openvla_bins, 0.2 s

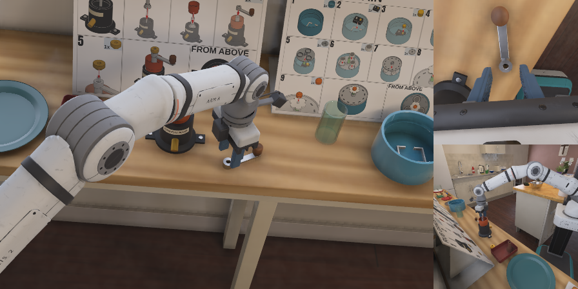R 27 19 1295, -11 62 78, 46 72 -51, 40. Camera 1055, 11 -62 -78

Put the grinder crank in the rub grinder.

127 136 138 128 128 128 93
